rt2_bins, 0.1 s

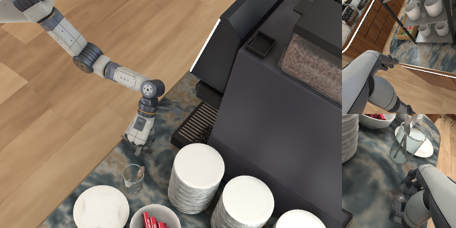R 387 -555 17, 15 -13 -98, -65 -76 0, 8, tips 18 30 107, 18 62 108, 7 44 64, -10 42 58, -22 42 52. L 525 -82 388, 0 0 -100, -100 0 0, 96, tips 15 12 123, 21 -106 124, 4 -106 125, -13 -107 122, -28 -104 102. Camera 240 -1257 1322, 16 53 -83, 98 -15 10

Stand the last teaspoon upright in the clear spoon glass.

0 128 126 142 120 121 133 255 128 128 128 128 128 128 128 128 128 128 128 128 128 128 128 128 128 128 128 128 128 0 128 128 128 128 128 128 128 128 128 128 128 128 128 128 128
